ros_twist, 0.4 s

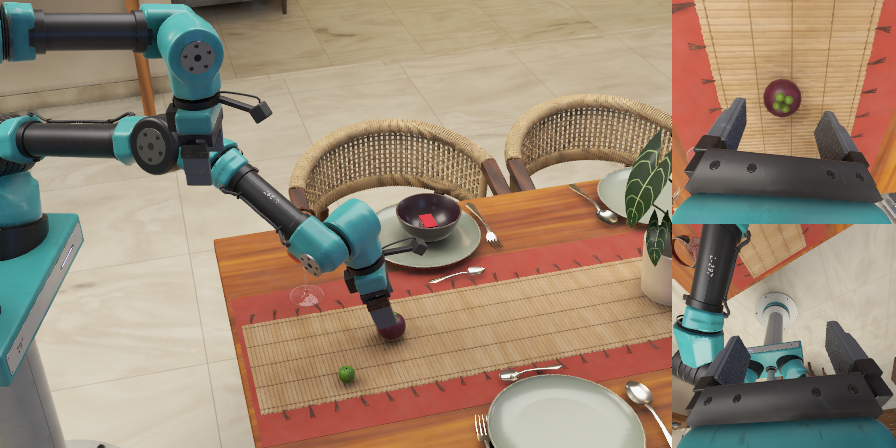R 569 -204 457, 0 0 -100, 0 -100 0, 94. L 845 -93 80, 30 3 -95, 9 -100 0, 85. Camera 874 -1411 1163, -7 82 -56, 100 6 -3

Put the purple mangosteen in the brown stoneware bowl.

right_twist: {linear: {x: 0.000, y: 0.000, z: 0.000}, angular: {x: 0.00, y: 0.00, z: 0.00}}
right_gripper: {position: 0.094}
left_twist: {linear: {x: 0.003, y: 0.001, z: -0.007}, angular: {x: 0.00, y: 0.00, z: 0.00}}
left_gripper: {position: 0.085}
